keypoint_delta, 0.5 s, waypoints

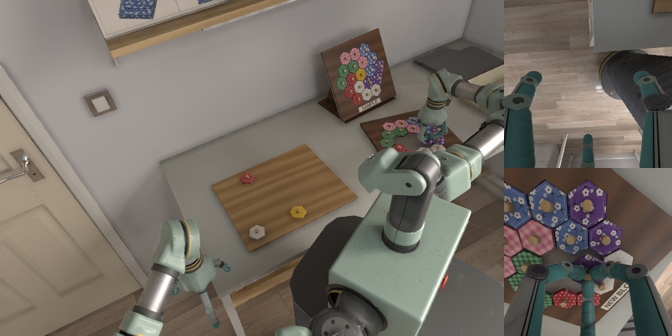R 532 942 1029, 0 100 0, 17 0 -98, 8, tips 0 -12 131, 10 6 132, -10 6 132. L -228 822 411, 0 100 0, 62 0 79, 142, tips 0 82 147, 71 -41 147, -71 -41 147. Base. Camera 1781, -10 70 71, 99 14 0

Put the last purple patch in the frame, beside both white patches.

R499516499502500493499500508t500507496i491493493m510495493 L500500500 B500500500
